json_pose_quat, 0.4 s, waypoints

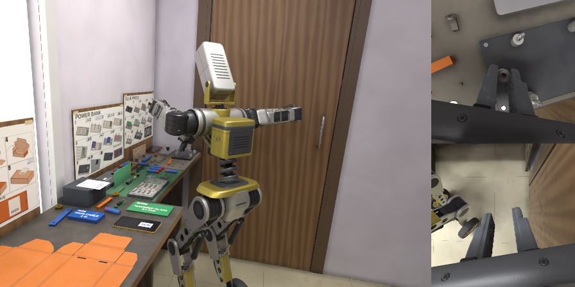R 324 -354 125, 25 35 -90, 81 -58 0, 25. L 490 -86 62, 42 11 -90, 26 -97 0, 15. Base. Camera -975 825 515, 76 -61 -23, -61 -79 7
{"right": {"position": [0.324, -0.354, 0.125], "rotation": [0.102, -0.867, -0.446, -0.199], "gripper": 0.025}, "left": {"position": [0.490, -0.086, 0.062], "rotation": [0.029, -0.966, -0.126, -0.222], "gripper": 0.015}, "base": [0.000, 0.000, 0.000]}

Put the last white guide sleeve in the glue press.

{"right": {"position": [0.323, -0.353, 0.125], "rotation": [0.101, -0.868, -0.444, -0.199]}, "left": {"position": [0.487, -0.086, 0.054], "gripper": 0.009}}
